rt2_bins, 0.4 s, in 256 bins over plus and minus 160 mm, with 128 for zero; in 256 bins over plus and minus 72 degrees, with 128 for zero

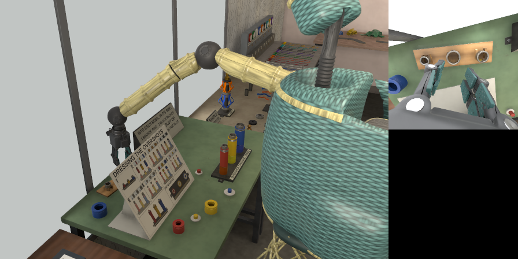R 886 69 126, -1 0 -100, -31 -95 0, 48. Base. Camera -237 1031 1064, 52 -71 -47, -81 -59 0

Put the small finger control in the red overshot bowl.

0 127 189 96 127 128 127 146 128 128 128
